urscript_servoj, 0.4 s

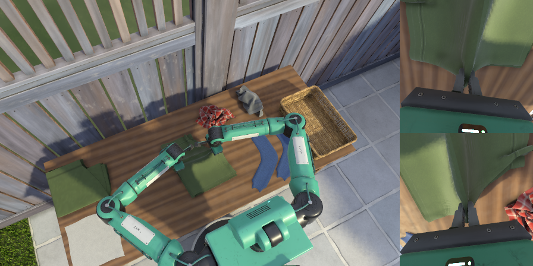R joints 82 32 -93 104 79 -83 -17, 559 -98 898, 5 1 -100, 100 0 5, 8. L joints 82 34 -93 105 78 -84 -18, 562 116 899, 5 1 -100, -100 0 -5, 10. Torso joints 637. Base. Camera 72 227 2326, 39 -19 -90, -43 -90 1
servoj([1.4258, 0.5593, -1.6190, 1.8186, 1.3725, -1.4571, -0.2978]) # right
rq_move(236) # right
servoj([1.4244, 0.5921, -1.6158, 1.8283, 1.3616, -1.4719, -0.3169]) # left
rq_move(232) # left
set_torso([0.637])
set_base([0.000, 0.000, 0.0000])

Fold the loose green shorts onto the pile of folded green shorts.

servoj([1.5063, 0.5772, -1.5671, 1.8774, 1.4148, -1.5225, -0.2631]) # right
rq_move(242) # right
servoj([1.5050, 0.6105, -1.5621, 1.8853, 1.4082, -1.5366, -0.2889]) # left
rq_move(243) # left
set_torso([0.638])
set_base([0.000, 0.000, -0.0001])
